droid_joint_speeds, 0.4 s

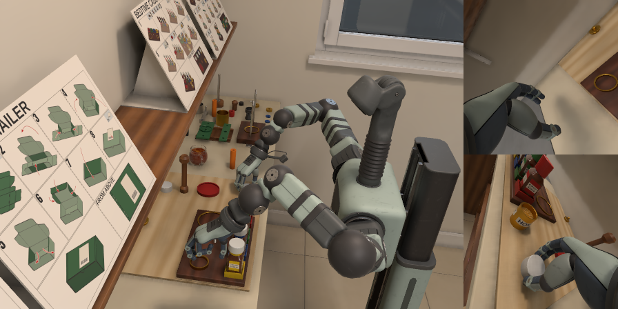R joints 132 77 62 131 57 -9 -76, 404 -233 28, 0 0 -100, 71 71 0, 38, tips 12 12 105, 20 62 105, 5 62 106, -8 34 55. L joints 161 54 52 116 78 -10 -26, 452 299 181, 0 1 -100, -99 -16 0, 54, tips 13 -6 104, 20 -73 105, 5 -72 106, -8 -34 55. Torso joints 533. Base. Camera 321 1165 977, 9 -86 -51, -99 -14 6

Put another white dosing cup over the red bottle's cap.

[0.02, -0.01, 0.01, 0.01, 0.01, -0.01, 0.02, 0.73, 0.001, 0.015, -0.004, -0.002, -0.013, -0.002, 0.000, -0.012, -0.004, 0.000, 0.000, -0.005, 0.00, 0.00, 0.00, 0.00, 0.00, 0.00, 0.00, 0.33, 0.000, 0.000, 0.000, 0.000, 0.000, 0.000, 0.000, 0.000, 0.000, 0.000, 0.000, 0.000, 0.000, 0.000, 0.000, 0.000]
